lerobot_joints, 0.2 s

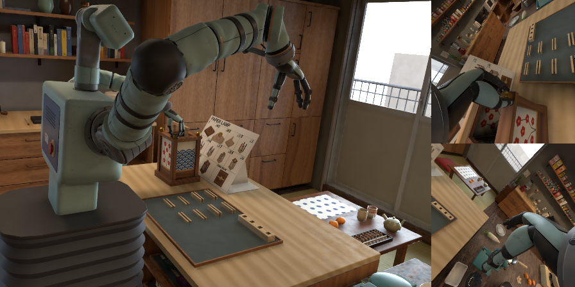R joints 36 129 -9 104 145 -81 41, 379 -407 526, 0 0 -100, 100 0 0, 81, tips 13 -10 103, 18 89 104, 3 89 105. L joints 63 91 -68 94 132 -53 -21, 493 390 236, -1 1 -100, -74 67 1, 11, tips 12 -28 105, 19 -53 106, 3 -52 105. Torso joints 305. Base. Camera -251 -1069 664, 53 80 -27, 84 -53 8
{"right_j1.pos": 35.8, "right_j2.pos": 129.2, "right_j3.pos": -8.5, "right_j4.pos": 103.9, "right_j5.pos": 145.4, "right_j6.pos": -81.5, "right_j7.pos": 40.6, "right_grip.pos": 100, "right_thumb_x.pos": 12.6, "right_thumb_y.pos": -10.3, "right_thumb_z.pos": 103.3, "right_index_x.pos": 17.8, "right_index_y.pos": 89.0, "right_index_z.pos": 104.3, "right_middle_x.pos": 3.4, "right_middle_y.pos": 89.5, "right_middle_z.pos": 105.3, "left_j1.pos": 63.0, "left_j2.pos": 91.1, "left_j3.pos": -67.8, "left_j4.pos": 93.8, "left_j5.pos": 132.3, "left_j6.pos": -53.3, "left_j7.pos": -20.9, "left_grip.pos": 14, "left_thumb_x.pos": 11.6, "left_thumb_y.pos": -28.5, "left_thumb_z.pos": 105.5, "left_index_x.pos": 18.5, "left_index_y.pos": -53.3, "left_index_z.pos": 105.6, "left_middle_x.pos": 3.2, "left_middle_y.pos": -51.6, "left_middle_z.pos": 105.1, "t1.pos": 304.7, "forward.pos": 0.0, "left.pos": 0.0, "turn_left.pos": 0.0}

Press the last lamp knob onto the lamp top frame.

{"right_j1.pos": 35.4, "right_j2.pos": 129.1, "right_j3.pos": -8.2, "right_j4.pos": 103.9, "right_j5.pos": 145.4, "right_j6.pos": -81.5, "right_j7.pos": 40.6, "right_grip.pos": 100, "right_thumb_x.pos": 12.6, "right_thumb_y.pos": -10.2, "right_thumb_z.pos": 103.3, "right_index_x.pos": 17.8, "right_index_y.pos": 89.0, "right_index_z.pos": 104.3, "right_middle_x.pos": 3.4, "right_middle_y.pos": 89.4, "right_middle_z.pos": 105.3, "left_j1.pos": 62.8, "left_j2.pos": 91.1, "left_j3.pos": -67.9, "left_j4.pos": 94.1, "left_j5.pos": 131.5, "left_j6.pos": -52.6, "left_j7.pos": -20.9, "left_grip.pos": 0, "left_thumb_x.pos": 11.4, "left_thumb_y.pos": -42.0, "left_thumb_z.pos": 101.5, "left_index_x.pos": 17.8, "left_index_y.pos": -46.9, "left_index_z.pos": 103.7, "left_middle_x.pos": 3.3, "left_middle_y.pos": -45.2, "left_middle_z.pos": 102.6, "t1.pos": 304.6, "forward.pos": -0.2, "left.pos": 0.0, "turn_left.pos": 0.0}
